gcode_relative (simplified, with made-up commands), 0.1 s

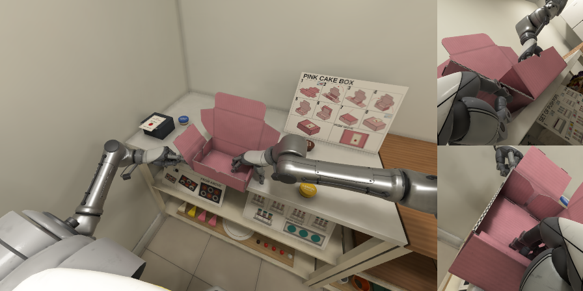R 554 104 875, 2 4 -100, 16 99 4, 104, tips 9 -8 133, 25 113 135, 4 117 135, -11 113 132. L 496 400 852, 37 -57 -73, -39 62 -68, 0, tips 27 -85 102, 30 -114 133, 6 -44 70, -11 -41 63. Base. Head 25 43. Camera 127 36 1434, 66 30 -69, 42 -91 0

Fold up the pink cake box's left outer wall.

T1 G91 G1 X0.0 Y0.0 Z0.0 A0.0 B0.0 C0.0 S91.7
T2 G91 G1 X7.5 Y-2.5 Z5.7 A2.5 B1.0 C-2.7 S0.4
T2 M100 (index) 0.4 -1.5 -0.1
